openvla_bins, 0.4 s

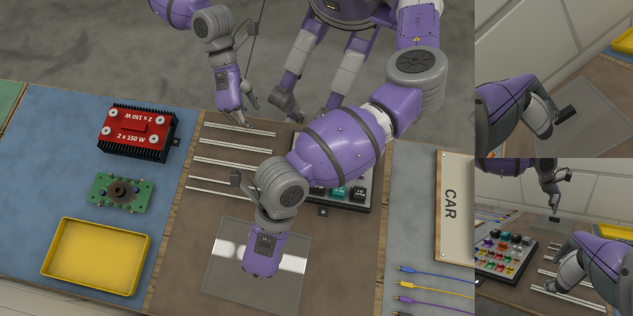R 37 -102 817, 53 44 73, -25 90 -35, 23, tips 15 20 125, 15 73 125, 6 43 74, -10 40 66. L 42 204 702, 8 38 92, 30 -89 34, 0, tips 21 -44 81, 17 -48 125, 6 -43 74, -10 -40 66. Base. Camera 827, -9 -37 -92

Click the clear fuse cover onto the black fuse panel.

128 128 128 128 128 128 61 128 128 128 128 128 128 128 128 128 128 128 128 125 132 128 128 128 123 0 128 128 128 128 128 128 128 128 128 128 128 128 128 128 128
